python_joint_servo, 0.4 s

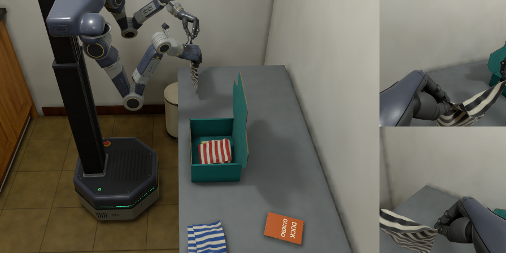R joints 1 26 -4 123 23 -98 19, 468 -87 1058, 12 44 -89, 98 8 17, 0, tips 12 47 124, 23 49 125, 3 52 127, -12 49 120, -27 49 110. L joints 65 34 -60 116 63 -71 23, 472 128 1050, 8 -66 -75, -97 12 -20, 0, tips 14 -39 125, 21 -51 126, 4 -49 125, -13 -47 122, -28 -49 109. Torso joints 610. Base. Camera 399 -1558 2044, 3 72 -69, 100 -4 0
right.servo_j([0.024, 0.451, -0.069, 2.145, 0.405, -1.714, 0.331])
right.gripper.move(0.000)
right.move_thumb(0.012, 0.047, 0.124)
right.move_index(0.023, 0.049, 0.125)
right.move_middle(0.003, 0.052, 0.127)
right.move_ring(-0.012, 0.049, 0.120)
right.move_little(-0.027, 0.049, 0.110)
left.servo_j([1.134, 0.591, -1.044, 2.024, 1.103, -1.238, 0.405])
left.gripper.move(0.000)
left.move_thumb(0.014, -0.039, 0.125)
left.move_index(0.021, -0.051, 0.126)
left.move_middle(0.004, -0.049, 0.125)
left.move_ring(-0.013, -0.047, 0.122)
left.move_little(-0.028, -0.049, 0.109)
torso.move(0.610)
base.move(0.000, 0.000, 0.000)

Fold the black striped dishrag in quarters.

right.servo_j([-0.033, 0.438, -0.110, 2.166, 0.341, -1.701, 0.394])
right.move_thumb(0.017, 0.063, 0.117)
right.move_index(0.020, 0.038, 0.121)
right.move_middle(0.004, 0.044, 0.122)
right.move_ring(-0.013, 0.049, 0.120)
right.move_little(-0.027, 0.049, 0.109)
left.servo_j([1.254, 0.527, -1.026, 1.969, 1.278, -1.254, 0.264])
left.move_thumb(0.016, -0.060, 0.117)
left.move_index(0.020, -0.038, 0.120)
left.move_middle(0.005, -0.043, 0.122)
left.move_little(-0.027, -0.049, 0.109)
